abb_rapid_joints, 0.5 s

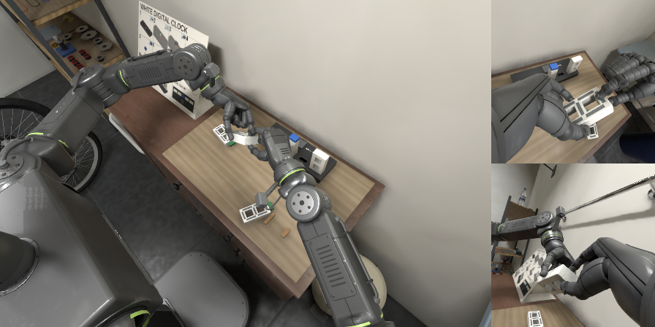R joints 64 54 -69 119 133 -10 -30, 470 -8 247, 3 85 -52, 55 43 72, 7, tips 13 23 104, 13 51 105, 6 36 59, -8 33 53, -18 33 47. L joints 80 45 -69 104 106 -66 64, 474 36 224, -54 -63 -56, -83 30 46, 27, tips 14 -12 105, 13 -64 106, 5 -38 53, -9 -36 47, -18 -35 43. Torso joints 661. Base. Camera 244 -268 696, 32 42 -85, 70 -71 -9
T_ROB_R: MoveAbsJ [63.5,54.2,-69.1,119.0,133.1,-9.8,-29.5], vmax, fine, tool0;
T_ROB_R: g_MoveTo 7.5;
T_ROB_R: Set_thumb [13.1,23.5,104.2];
T_ROB_R: Set_index [13.0,50.7,105.2];
T_ROB_R: Set_middle [5.5,36.4,58.9];
T_ROB_R: Set_ring [-8.0,33.3,52.6];
T_ROB_R: Set_little [-17.5,33.2,47.4];
T_ROB_L: MoveAbsJ [79.6,44.6,-69.1,103.6,105.5,-65.9,64.1], vmax, fine, tool0;
T_ROB_L: g_MoveTo 26.7;
T_ROB_L: Set_thumb [13.7,-11.7,104.7];
T_ROB_L: Set_index [12.6,-64.2,105.8];
T_ROB_L: Set_middle [5.2,-37.8,53.0];
T_ROB_L: Set_ring [-8.9,-36.3,47.1];
T_ROB_L: Set_little [-18.4,-35.2,42.5];
Set_torso [661.1];
Set_base [0.0,0.0,0.0];

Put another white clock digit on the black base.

T_ROB_R: g_MoveTo 0.0;
T_ROB_R: Set_thumb [14.6,37.6,100.4];
T_ROB_R: Set_index [15.5,36.8,100.3];
T_ROB_R: Set_middle [5.5,36.5,54.8];
T_ROB_R: Set_ring [-8.0,33.2,48.7];
T_ROB_R: Set_little [-17.9,34.4,43.5];
T_ROB_L: MoveAbsJ [80.7,44.9,-67.8,100.3,107.4,-68.3,61.0], vmax, fine, tool0;
T_ROB_L: g_MoveTo 37.6;
T_ROB_L: Set_thumb [12.7,-4.2,104.6];
T_ROB_L: Set_index [12.6,-74.0,105.7];
T_ROB_L: Set_middle [5.2,-36.8,58.0];
T_ROB_L: Set_ring [-8.9,-36.3,50.1];
T_ROB_L: Set_little [-18.4,-35.2,43.5];
Set_base [0.1,0.0,0.0];
